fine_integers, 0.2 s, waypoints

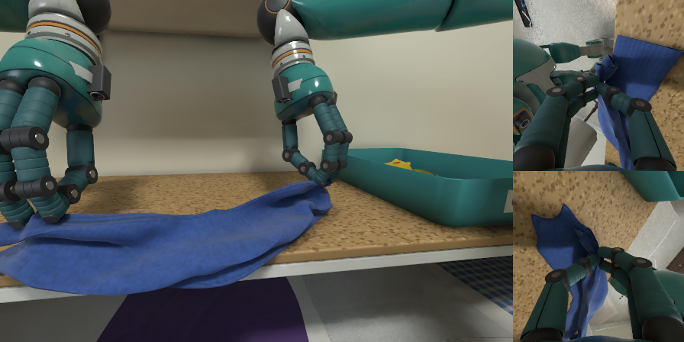R 466 -143 835, -32 -16 -93, -78 -51 36, 0, tips 0 -6 144, 12 7 146, -12 7 146. L 379 129 836, -50 -8 -86, 87 -7 -50, 0, tips 0 6 144, 12 -7 146, -12 -7 146. Base. Camera 180 -14 898, 97 -14 -19, -15 -99 0
46623,-14291,83490,24796,-13485,-2968,0,0,-647,14419,1152,721,14573,-1151,733,14587,37874,12891,83605,-20069,-19142,6188,0,0,631,14434,1152,-681,14630,-1151,-663,14579,0,0,0

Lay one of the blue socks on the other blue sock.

48464,-13689,82425,24978,-12221,-3601,0,0,-115,14190,1152,228,14372,-1152,239,14379,39642,13410,82495,-20295,-18143,6766,0,0,50,14170,1152,-160,14399,-1152,-196,14404,-2,16,0
